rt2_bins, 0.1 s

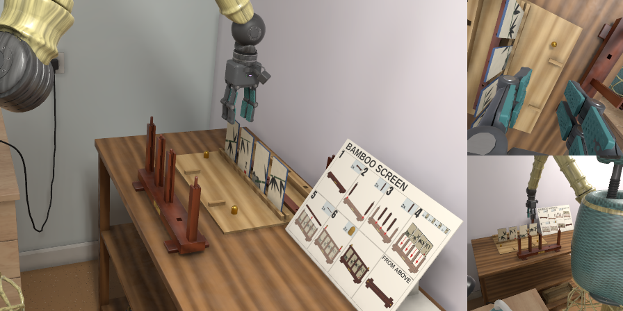R 566 -577 285, -1 1 -100, -69 72 1, 46. Base. Camera -861 -829 849, 89 16 -43, 22 -97 10

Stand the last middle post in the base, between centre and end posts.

0 130 126 125 128 128 129 150 128 128 128
